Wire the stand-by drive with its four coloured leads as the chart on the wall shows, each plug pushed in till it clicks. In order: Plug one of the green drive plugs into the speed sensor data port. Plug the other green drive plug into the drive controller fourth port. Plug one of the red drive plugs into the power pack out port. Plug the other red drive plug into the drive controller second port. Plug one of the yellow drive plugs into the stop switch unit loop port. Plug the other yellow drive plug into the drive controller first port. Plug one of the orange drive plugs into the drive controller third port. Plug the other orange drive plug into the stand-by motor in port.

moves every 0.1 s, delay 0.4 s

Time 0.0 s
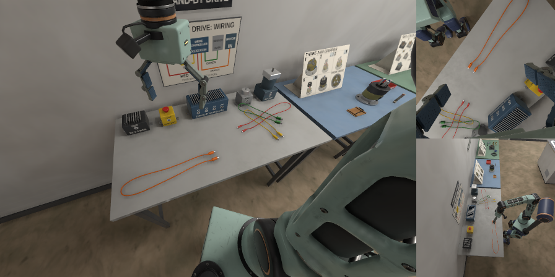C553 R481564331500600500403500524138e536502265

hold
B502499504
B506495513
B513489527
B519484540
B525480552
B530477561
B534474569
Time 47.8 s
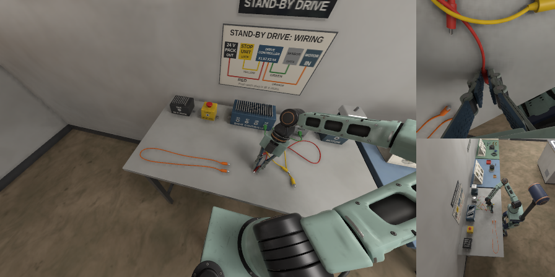C553 R564657326477594475573499431011e621554276

R489465509500513500500
R479468517500519501500
R470477525500524501500
R465487528499526501500
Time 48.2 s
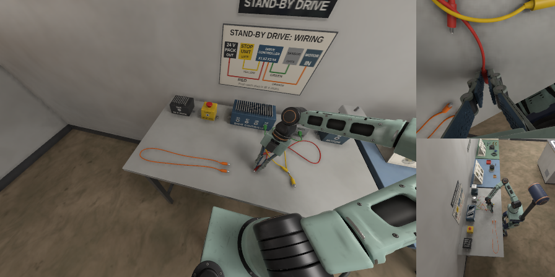C553 R564653326476594476571500429011e620553274

R462491530499527501500
R461492531500528501500e482486518
R461492530501528501500
R462493530501527501500
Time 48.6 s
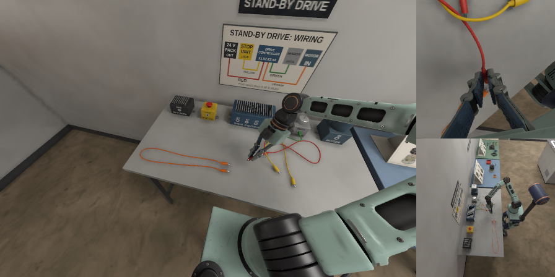C552 R554641334470594484547500412011e616544274

R463494530500527501500
R463494530500527500500
R463495529500527500500
R462497530501528500500
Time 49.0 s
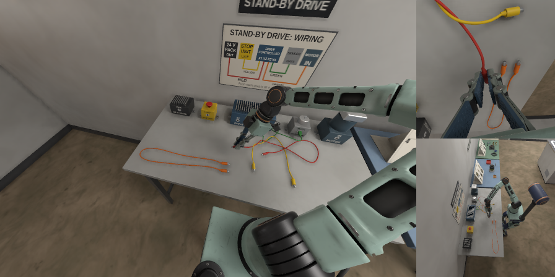C553 R537638347466594497507499400011e607537283

R463498530501527501500
R463498529500527500500
R464500528500527500500e448487518
R464501529501528500500e447491517
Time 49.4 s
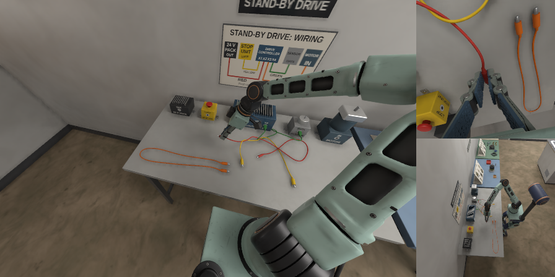C553 R521635360468594510467499406011e592527291

R464502529501528500500
R464503529500527499500
R464504528500527499500
R466505528501528499500
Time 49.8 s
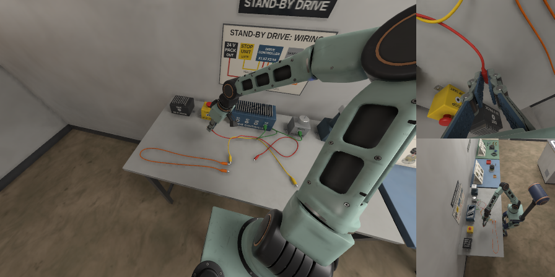C553 R505635373474594522432499426011e571521300

R466505528501528499500
R466506528501527499500
R467506528501527499500e455526517
R468506527501526500500e459530517
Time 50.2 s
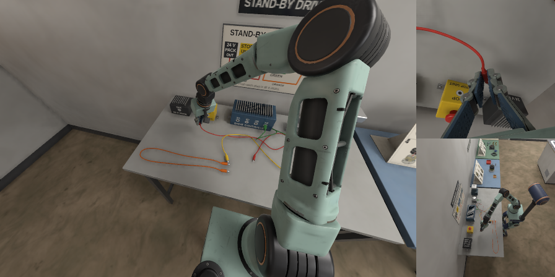C553 R490636386486594531408499460011e547521307

R473505523501522500500
R479504518501517500500
R486503512501512500500
R492502507500507500500
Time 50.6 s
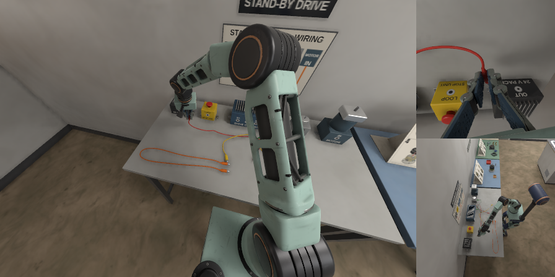C553 R475638398500594534400500500011e526529314

R496501503500503500500
R499500501
hold
hold
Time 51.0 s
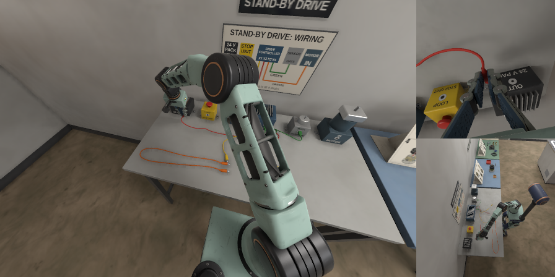C553 R466639405507594534403500523011e513540319

hold
hold
hold
hold
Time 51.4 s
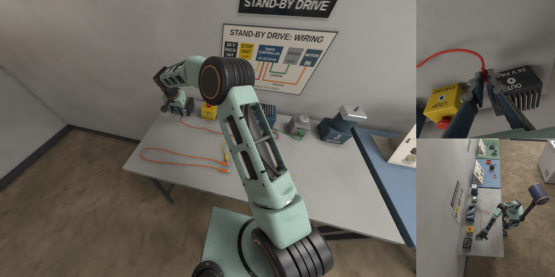C553 R465639405508594533403500524011e511542319

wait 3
R490501505
R479504510
R474511514500501499500
R476516517
R484515516
R493511513
R499505511
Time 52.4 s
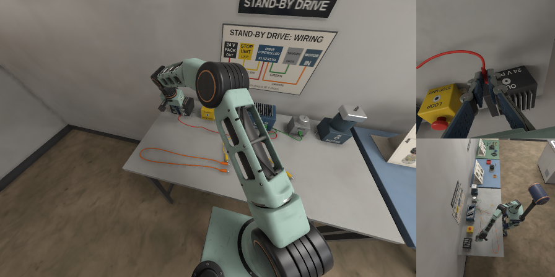C552 R461640407508594533403500524011e508546321

R502502510
R503501509
R503500509501500500500
R503500508501500500500
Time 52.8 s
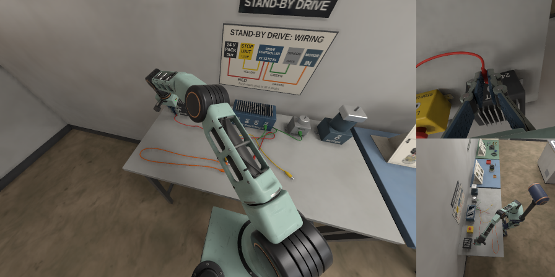C553 R454645414509594533403501525011e501560324

R504499509502501500500
R506499511502501500500
R507499513503501500500
R508499515
